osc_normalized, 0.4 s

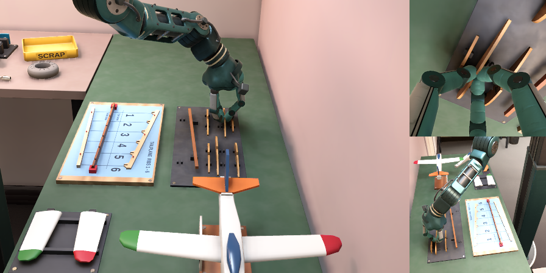R 392 381 23, 5 10 -99, -99 -14 -6, 0, tips 0 -10 152, 6 3 150, -6 3 151. Base. Camera 506 -755 598, -12 87 -49, 99 16 4

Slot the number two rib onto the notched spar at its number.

[0.001, 0.001, 0.074, 0.000, 0.000, -0.014, 0.70, 0.000, 0.000, 0.000, 0.000, 0.000, 0.000, 0.000, 0.000, 0.000, 0.000, 0.000, 0.000]
